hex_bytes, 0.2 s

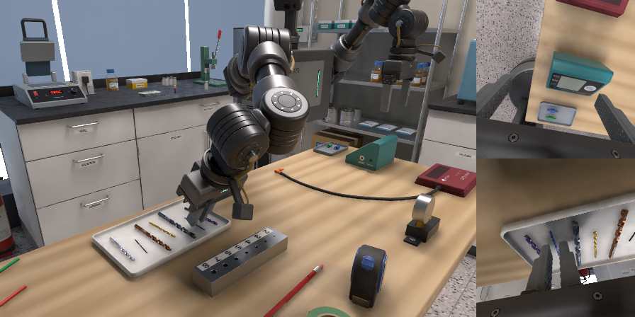R -74 317 542, -36 86 36, -71 0 -71, 11. L 437 175 917, 0 100 0, -73 0 -69, 110. Camera 1192, 0 35 94, 100 -1 0

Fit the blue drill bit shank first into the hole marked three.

8237FD8338027EF7FDE648007FF8008008007FF000
